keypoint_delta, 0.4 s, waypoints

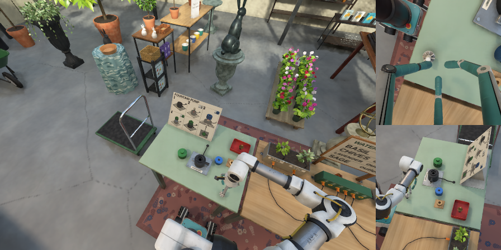R 235 995 252, 0 100 1, 54 -1 84, 30, tips 0 -22 200, 18 11 200, -19 11 199. Base. Camera 1107, 0 80 59, 100 0 0

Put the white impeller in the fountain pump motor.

R489501481501499502496500494t500500500i500500500m499501500 B500500500
